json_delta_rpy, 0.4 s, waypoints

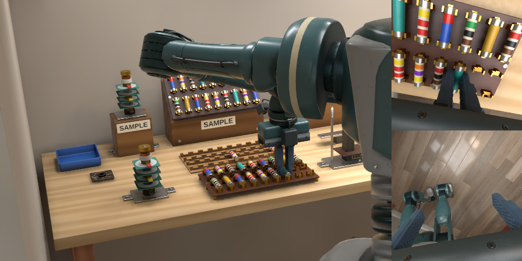R 306 -294 289, 0 0 -100, 0 -100 0, 110. L 292 373 30, 0 0 -100, 71 -71 0, 11. Base. Camera -1017 -179 648, 81 48 -34, 49 -87 -7

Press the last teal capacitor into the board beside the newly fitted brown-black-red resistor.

{"right": {"position": {"x": 0.1, "y": 0.0, "z": 0.0}}, "left": {"position": {"x": 0.3, "y": -0.1, "z": 0.9}, "rotation": {"roll": 0.0, "pitch": 0.0, "yaw": -0.4}, "grip": 0.24}, "base": {"forward": -0.1, "left": 0.0, "turn_left": 0.0}}
